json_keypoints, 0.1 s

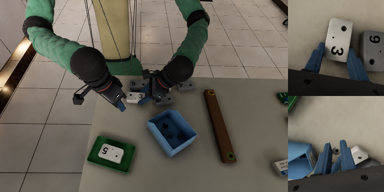R 954 31 69, 3 31 -95, -78 -59 -22, 16. L 885 120 17, -11 -56 -82, -98 18 0, 41. Camera 1284 54 569, -59 11 -80, 13 99 4
{"right": {"points": [950.3, -6.4, 182.8, 968.5, 41.8, 72.9, 940.3, 20.3, 64.8]}, "left": {"points": [898.0, 187.5, 115.3, 855.0, 125.3, 17.2, 915.1, 114.2, 17.0]}}

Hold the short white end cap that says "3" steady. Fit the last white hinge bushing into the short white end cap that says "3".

{"right": {"points": [929.1, -11.6, 178.9, 947.4, 43.5, 73.4, 936.2, 28.8, 65.7]}, "left": {"points": [898.2, 187.5, 115.4, 874.8, 121.7, 17.2, 895.6, 117.8, 17.2]}}
